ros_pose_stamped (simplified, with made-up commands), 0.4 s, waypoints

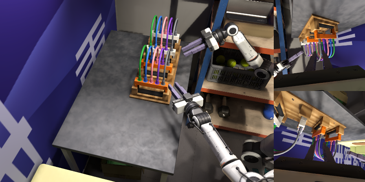R 677 -262 205, 76 42 -48, -51 86 -6, 28. L 671 3 204, 63 -74 -23, 76 66 -2, 23. Base. Camera 556 806 1120, 23 -60 -77, -94 -35 0
right_pose: {position: {x: 0.6773, y: -0.2618, z: 0.2053}, orientation: {x: -0.244, y: 0.826, z: 0.111, w: 0.495}}
right_gripper: {position: 0.0283}
left_pose: {position: {x: 0.6705, y: 0.0027, z: 0.2042}, orientation: {x: 0.319, y: 0.717, z: -0.266, w: 0.560}}
left_gripper: {position: 0.0233}
base: {forward: 0.0000, left: 0.0000, turn_left: 0.000}

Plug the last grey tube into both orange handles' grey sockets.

right_pose: {position: {x: 0.6747, y: -0.2691, z: 0.2113}, orientation: {x: -0.240, y: 0.828, z: 0.109, w: 0.496}}
left_pose: {position: {x: 0.6676, y: 0.0049, z: 0.2102}, orientation: {x: 0.322, y: 0.715, z: -0.269, w: 0.559}}
base: {forward: -0.0001, left: 0.0000, turn_left: 0.000}
